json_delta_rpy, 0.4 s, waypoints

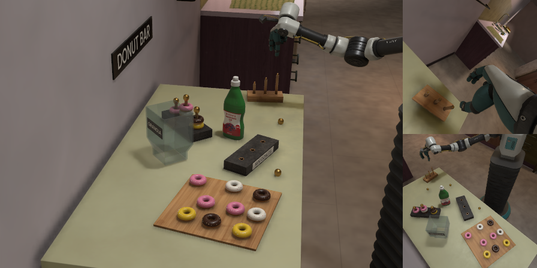R 376 -741 218, 0 -5 -100, -11 -99 5, 56, tips 15 11 124, 24 80 126, 6 83 125, -10 40 66, -21 39 60. Base. Camera 1190 1389 935, -20 -87 -45, -98 22 1

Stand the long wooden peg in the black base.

{"arm": {"position": {"x": -11.5, "y": 32.6, "z": -64.3}, "rotation": {"roll": 0.4, "pitch": 0.0, "yaw": -0.1}, "grip": 0.28, "thumb": {"thumb_x": 0.0, "thumb_y": 15.4, "thumb_z": 0.0}, "index": {"index_x": 0.0, "index_y": -12.5, "index_z": 0.0}, "middle": {"middle_x": 0.5, "middle_y": -15.2, "middle_z": 0.0}, "ring": {"ring_x": -0.1, "ring_y": 0.1, "ring_z": 0.0}, "little": {"little_x": 0.3, "little_y": 0.0, "little_z": -0.2}}, "base": {"forward": 0.2, "left": 0.1, "turn_left": 0.0}}
